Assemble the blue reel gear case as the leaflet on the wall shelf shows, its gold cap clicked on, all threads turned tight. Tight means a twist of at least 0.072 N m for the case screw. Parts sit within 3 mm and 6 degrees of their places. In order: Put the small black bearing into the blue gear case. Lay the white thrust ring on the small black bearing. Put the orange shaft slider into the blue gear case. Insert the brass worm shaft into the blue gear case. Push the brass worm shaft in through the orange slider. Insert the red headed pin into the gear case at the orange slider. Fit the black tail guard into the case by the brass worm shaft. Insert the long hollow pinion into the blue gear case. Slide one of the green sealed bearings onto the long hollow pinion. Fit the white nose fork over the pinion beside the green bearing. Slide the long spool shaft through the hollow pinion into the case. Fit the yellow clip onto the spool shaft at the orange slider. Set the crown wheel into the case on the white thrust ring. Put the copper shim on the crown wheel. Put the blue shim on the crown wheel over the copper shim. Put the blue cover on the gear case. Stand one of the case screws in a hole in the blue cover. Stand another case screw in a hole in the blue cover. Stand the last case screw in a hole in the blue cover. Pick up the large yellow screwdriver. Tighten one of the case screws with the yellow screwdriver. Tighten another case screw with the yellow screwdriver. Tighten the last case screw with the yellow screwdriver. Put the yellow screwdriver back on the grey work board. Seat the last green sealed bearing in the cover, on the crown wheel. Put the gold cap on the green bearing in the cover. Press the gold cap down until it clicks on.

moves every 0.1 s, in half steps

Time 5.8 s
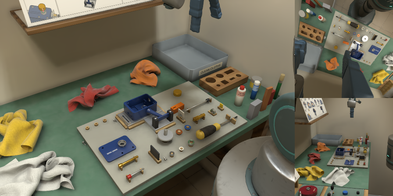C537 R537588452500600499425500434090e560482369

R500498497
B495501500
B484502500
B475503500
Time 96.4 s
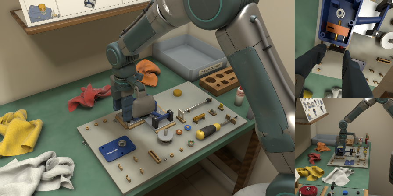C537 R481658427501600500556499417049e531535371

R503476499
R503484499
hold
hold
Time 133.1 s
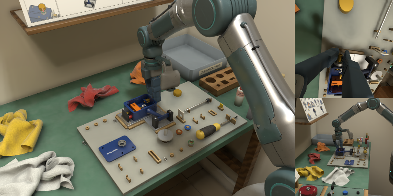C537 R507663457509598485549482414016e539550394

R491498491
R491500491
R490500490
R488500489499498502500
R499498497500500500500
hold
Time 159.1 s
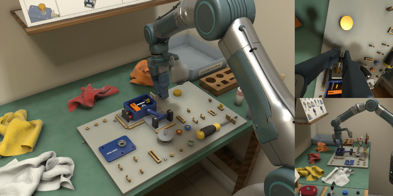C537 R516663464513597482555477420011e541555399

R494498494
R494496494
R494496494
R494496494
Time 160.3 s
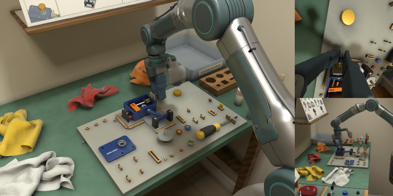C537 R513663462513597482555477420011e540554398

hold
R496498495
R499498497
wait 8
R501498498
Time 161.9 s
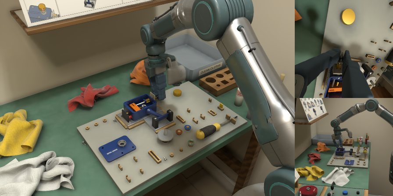C537 R513663462513597482555477420011e540554398

hold
hold
hold
hold
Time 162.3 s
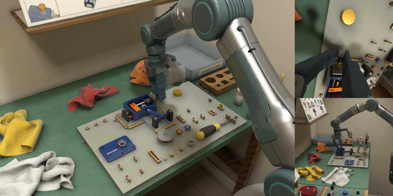C537 R513664462513597481555477420016e540554398

R501496496
R501492496
R501486496
R499480497
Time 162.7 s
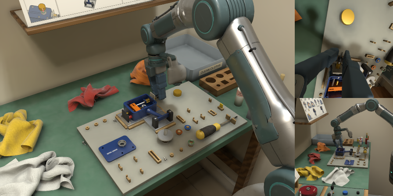C537 R513663462513597481555477420016e540554398

R499472497
R499470497
R499476497
R499488497
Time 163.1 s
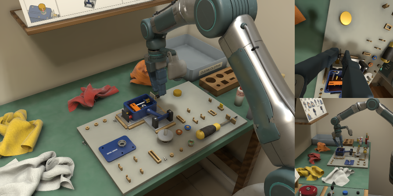C537 R513658461513597482555477420016e541552396

R501494498
hold
hold
hold
hold
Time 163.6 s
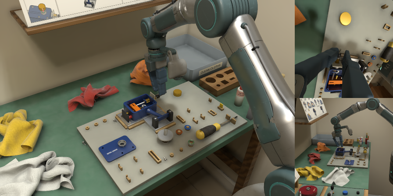C537 R513657462513597481555477420016e541552396

R508494495
R519490493
R545488489503500502500
R575492484505500503503
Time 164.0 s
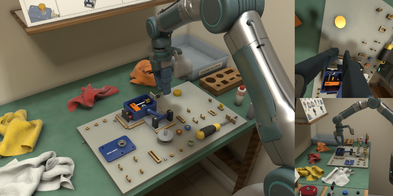C537 R519656460512598483555479419016e544549395

R599498481505500503500
R607504479505500503504
R611508477505500503500
R611506477505500503500
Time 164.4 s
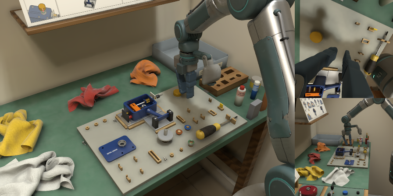C537 R542658456509599486556484419020e555540390

R613506478505500503500
R611506478505502503500
R605506479503502502500
R594508481504500501500
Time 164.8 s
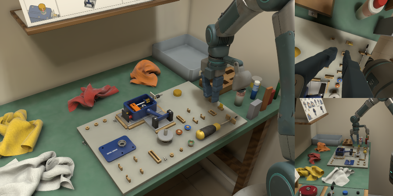C537 R565659452506599489556488418020e568534387

R566508486
R540506490503500499500
R515500496
R505498496500500500500
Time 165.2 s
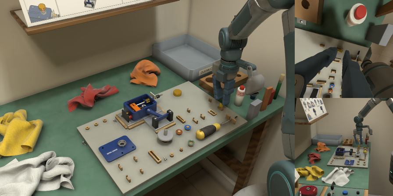C537 R572661451505599491556490418020e572533386

hold
hold
hold
R499502497
R498508499
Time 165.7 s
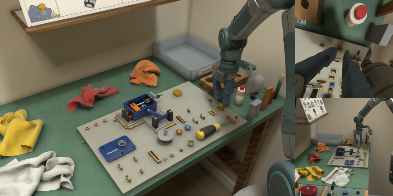C537 R572661451505599491556489418020e572533386

R498516499
R500522500
R500522500
R497516501
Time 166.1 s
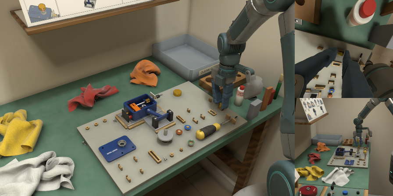C537 R572666452505599491556489418020e572535389

R497508501500500500500
hold
hold
R499496497500500500491
hold
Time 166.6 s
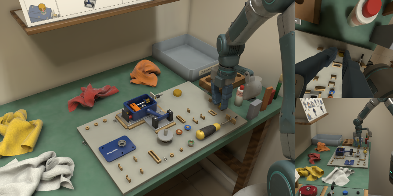C537 R572667452505599490556489418020e572536390

hold
hold
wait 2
R501494498
R499488497
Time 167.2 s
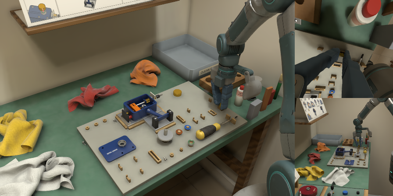C537 R572667452505599490556489418013e572536390

R492476497
R481466497
R454464494
R425466491
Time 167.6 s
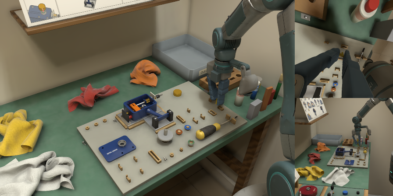C537 R565661451506599490556489418013e570534386

R402470488
R391474488
R386474487
R386474487
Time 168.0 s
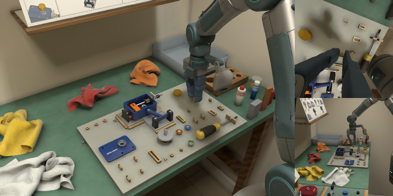C537 R542655449506599490556489418013e560533383

R388474488
R388476488
R386476487
R386478487
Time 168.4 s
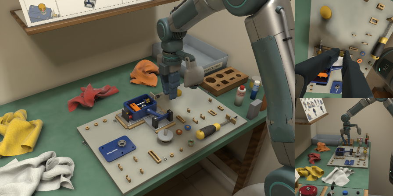C537 R519651447506599490556489418013e550534381

R386486487
R386496487502500501500
R391506488
R400512489
